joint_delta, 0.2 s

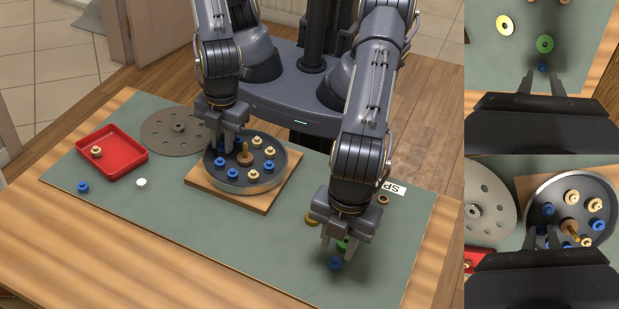R joints -27 40 2 92 -22 60 42, 457 -17 64, 0 0 -100, 0 100 0, 22. L joints -8 48 -30 59 2 73 -14, 602 308 71, 0 0 -100, 3 100 0, 35. Torso joints 498. Base. Camera 1171 414 822, -63 -36 -69, -49 87 -1

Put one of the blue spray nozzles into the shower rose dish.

R501502500501500497499478 L500500500499500500500500 B500500500
